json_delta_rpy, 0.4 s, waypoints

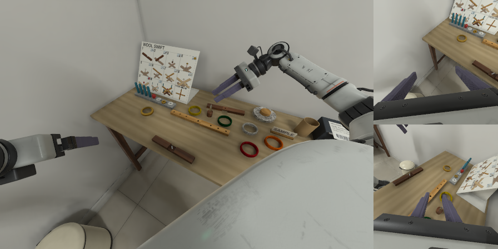R 484 -413 161, 39 63 -67, 87 -49 5, 43. L 485 148 181, 63 -14 -77, -21 -98 0, 128. Base. Head -32 47. Camera 138 -42 489, 58 -36 -73, -52 -85 0

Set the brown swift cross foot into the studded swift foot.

{"right": {"position": {"x": 43.2, "y": -114.6, "z": -109.7}, "rotation": {"roll": -10.6, "pitch": 8.9, "yaw": -22.9}}, "left": {"position": {"x": 0.0, "y": -0.2, "z": 0.1}}, "base": {"forward": -0.1, "left": 0.0, "turn_left": 0.0}, "head": {"pan": 0.1, "tilt": 0.0}}
